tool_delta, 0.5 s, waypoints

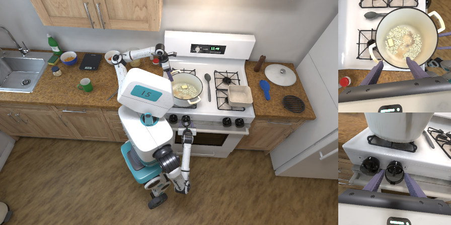R 163 1331 793, 4 56 83, 100 -3 -3, 74. L 38 1092 1072, 31 95 4, 11 0 -99, 84. Base. Camera 2216, 2 83 56, 100 -2 0

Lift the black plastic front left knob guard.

R549499489500464504514 L500500499 B500500500
